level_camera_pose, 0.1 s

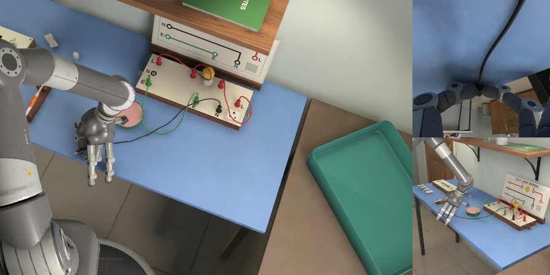R -233 1404 579, -41 86 -29, 48 -6 -87, 7, tips 0 -19 157, 30 122 159, 0 11 159, -30 125 157. Base. Camera 1410, 10 90 42, 99 -11 0
R442851395459586471548494413007t500500500i500500500m500500500r500500500 B500500500

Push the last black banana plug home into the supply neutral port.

R442852394459586470548493413000t500514493i500505496m500478486r500502498
